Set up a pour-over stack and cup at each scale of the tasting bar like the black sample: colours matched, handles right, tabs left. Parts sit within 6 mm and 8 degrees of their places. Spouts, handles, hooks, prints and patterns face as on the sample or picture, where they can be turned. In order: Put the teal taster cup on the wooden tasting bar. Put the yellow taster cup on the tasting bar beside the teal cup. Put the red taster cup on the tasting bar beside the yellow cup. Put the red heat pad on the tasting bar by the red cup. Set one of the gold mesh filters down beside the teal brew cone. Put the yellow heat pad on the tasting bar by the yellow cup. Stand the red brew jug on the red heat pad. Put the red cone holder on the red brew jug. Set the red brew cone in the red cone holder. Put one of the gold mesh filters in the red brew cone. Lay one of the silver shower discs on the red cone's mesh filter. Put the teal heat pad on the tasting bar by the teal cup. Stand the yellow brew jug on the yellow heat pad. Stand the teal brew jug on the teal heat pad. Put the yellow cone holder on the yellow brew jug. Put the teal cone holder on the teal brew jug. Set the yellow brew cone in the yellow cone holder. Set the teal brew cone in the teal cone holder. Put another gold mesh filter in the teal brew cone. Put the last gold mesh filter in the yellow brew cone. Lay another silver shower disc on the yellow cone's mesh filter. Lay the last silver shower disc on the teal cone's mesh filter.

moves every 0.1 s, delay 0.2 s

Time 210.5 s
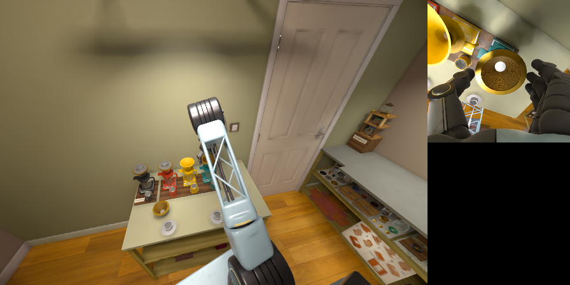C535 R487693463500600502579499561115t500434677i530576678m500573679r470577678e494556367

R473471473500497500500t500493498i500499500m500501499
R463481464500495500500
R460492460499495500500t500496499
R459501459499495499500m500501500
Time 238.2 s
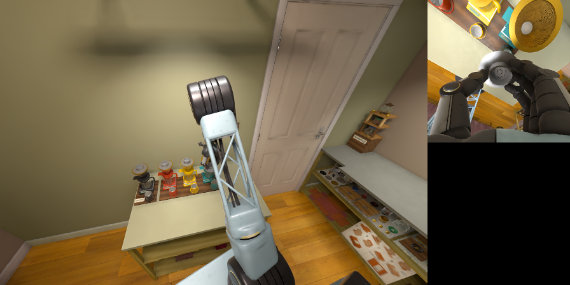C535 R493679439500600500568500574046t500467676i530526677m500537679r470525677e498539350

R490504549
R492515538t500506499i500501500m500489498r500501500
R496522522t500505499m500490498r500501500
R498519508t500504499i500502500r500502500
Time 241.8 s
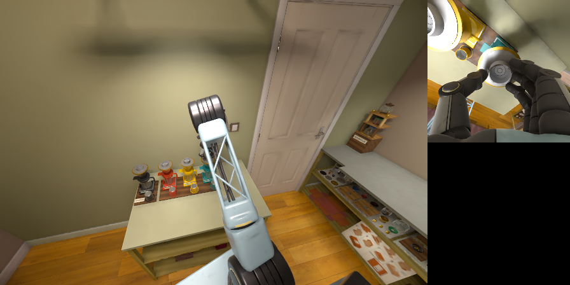C535 R489683463500600500568500574056t500462676i530531677m500542679r470531678e495553364

R527482454t500493500m500505500r500510500
R529489451m500502500
R529495450m500499500
R529497450m500498500
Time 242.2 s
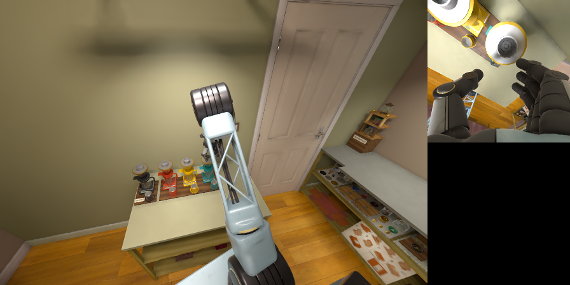C535 R498675447500600501568500574072t500453676i530545678m500549678r470545678e501539352

R529499451m500497500
R527501455m500497500
R521506465
R514508475
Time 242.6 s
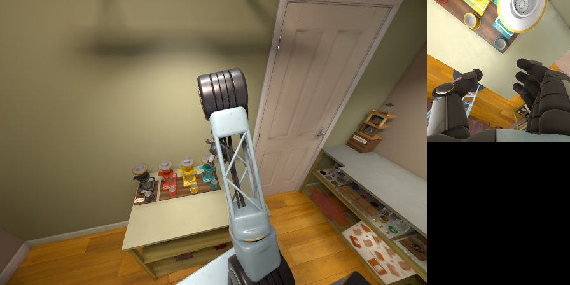C535 R509675427500600501568500574071t500453676i530545678m500547678r470546678e507529340

R507507488
R502503496
hold
hold
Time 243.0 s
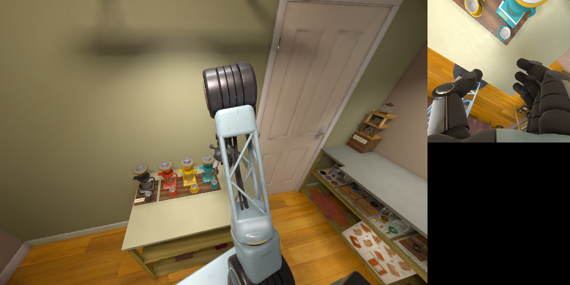C535 R513677420500600500568500574070t500453676i530545678m500546678r470546678e509527337

hold
hold
hold
hold
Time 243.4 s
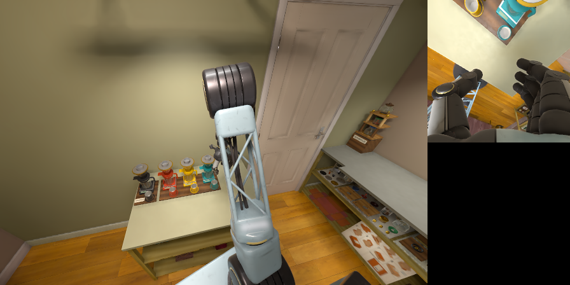C535 R513677420500600500568500574070t500453676i530545678m500546678r470546678e509527337

hold
hold
hold
hold
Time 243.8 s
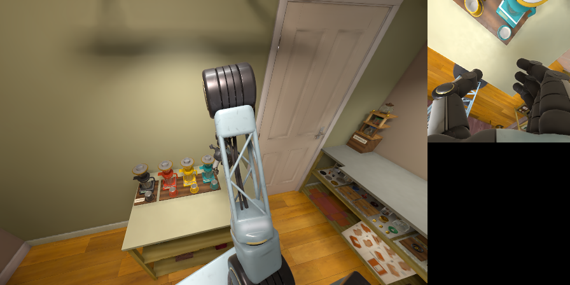C535 R513677420500600500568500574070t500453676i530545678m500546678r470546678e509527337

done
